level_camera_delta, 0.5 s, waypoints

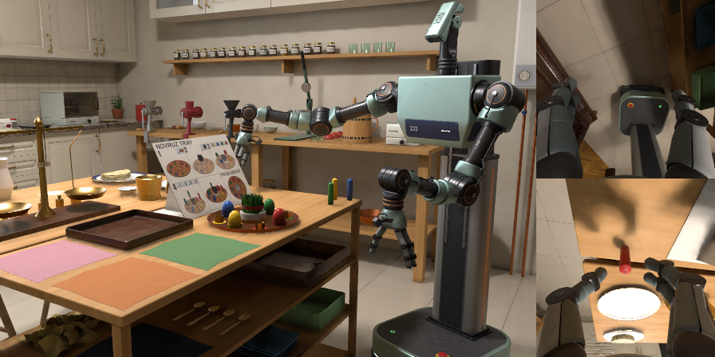R -124 344 2276, -18 98 7, -36 0 -93, 51, tips 0 -35 145, 12 34 147, -12 33 147. L 367 503 1479, 0 100 0, -57 0 82, 126, tips 0 75 145, 12 -74 147, -12 -74 147. Base. Camera 1226, 0 18 98, 100 0 0

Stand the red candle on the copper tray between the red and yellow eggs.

R495510503501500501499t500501500i500500500m500500500 L500500500500500500500 B500500500
